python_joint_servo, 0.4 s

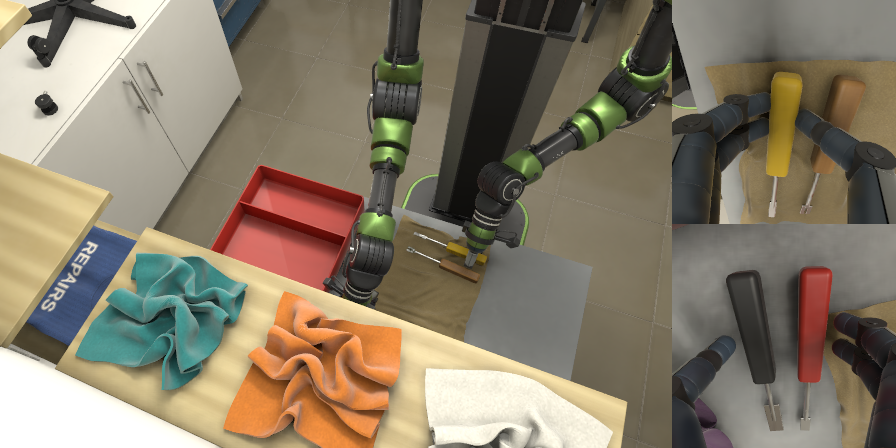R joints -11 16 64 -19 -44 -150, 617 -146 26, 0 0 -100, -99 17 0, 79, tips 0 -49 145, 12 47 147, -12 47 147. L joints -36 -17 102 -26 -52 -138, 364 62 29, 0 0 -100, 100 -7 0, 16, tips 0 16 144, 12 -17 146, -12 -17 147. Torso joints 751. Base. Camera 951 33 1183, -42 -24 -88, -38 92 -8
right.servo_j([-0.187, 0.286, 1.119, -0.336, -0.762, -2.620])
right.gripper.move(0.079)
right.move_thumb(0.000, -0.049, 0.145)
right.move_index(0.012, 0.047, 0.147)
right.move_middle(-0.012, 0.047, 0.147)
left.servo_j([-0.632, -0.302, 1.776, -0.450, -0.906, -2.407])
left.gripper.move(0.016)
left.move_thumb(0.000, 0.016, 0.144)
left.move_index(0.012, -0.017, 0.146)
left.move_middle(-0.012, -0.017, 0.147)
torso.move(0.751)
base.move(0.000, 0.000, 0.000)

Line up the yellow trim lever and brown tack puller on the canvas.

right.servo_j([-0.187, 0.286, 1.111, -0.339, -0.755, -2.616])
right.gripper.move(0.071)
right.move_thumb(0.000, -0.044, 0.145)
right.move_index(0.012, 0.043, 0.147)
right.move_middle(-0.012, 0.043, 0.147)
left.servo_j([-0.627, -0.302, 1.758, -0.450, -0.881, -2.404])
left.gripper.move(0.001)
left.move_thumb(0.000, 0.005, 0.140)
left.move_index(0.012, -0.007, 0.142)
left.move_middle(-0.012, -0.006, 0.142)
